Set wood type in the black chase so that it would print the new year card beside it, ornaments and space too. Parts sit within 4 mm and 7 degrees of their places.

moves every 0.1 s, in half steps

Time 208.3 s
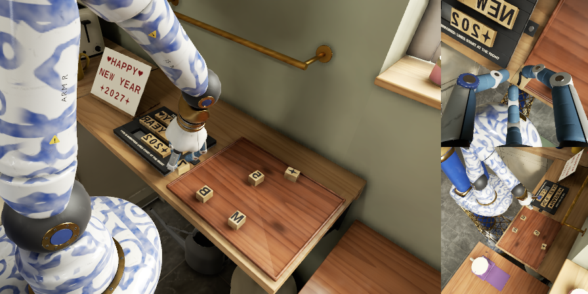C540 R479627390477594525563534430026t500483644i521509646m480509646e459508331

R441486573500494500500
R432490584500494500500
R428494588502494501500
R425498589502494501500
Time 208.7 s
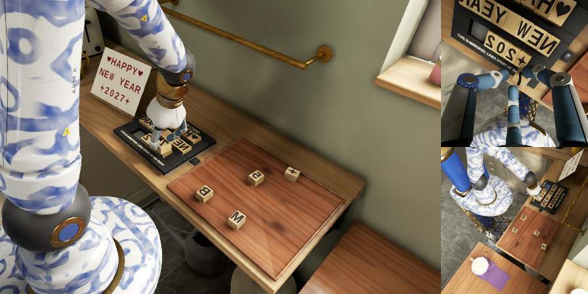C540 R465626407476594524566534433026t500483644i521509646m480509646e457509337

R428502588502494501500
R429508587502494501500
R437514578502494501500
R446518564503496500500
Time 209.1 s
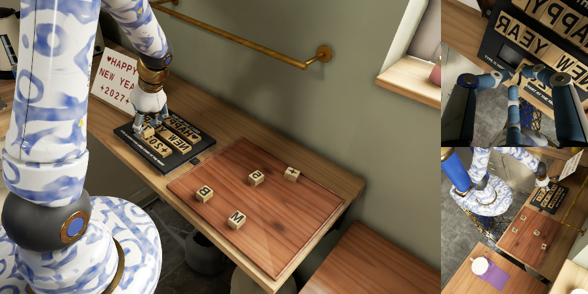C540 R451628424475594522569533436026t500483644i521509646m480509646e457514349

R465516543503498500500
R480512523
R495506509502498501500
hold
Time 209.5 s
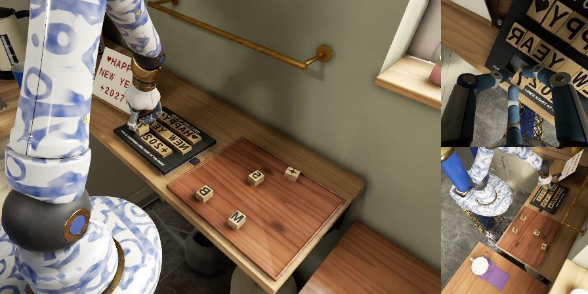C540 R447630429475594523570534437025t500483644i521509646m480509646e457516354

hold
hold
hold
R498502499
R498504499
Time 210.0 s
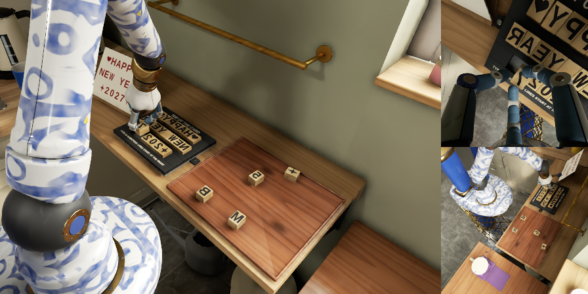C540 R447630428475594523570534437025t500483644i521509646m480509646e457516354

R497508500
R500510500
R500510500
R498510499
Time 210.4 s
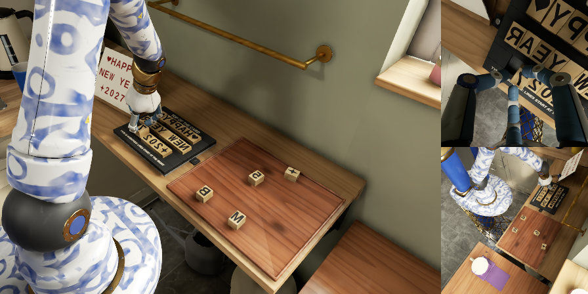C540 R447632429475594523570534437025t500483644i521509646m480509646e458517356

R498510499
R500510500
R503508500
R501508498
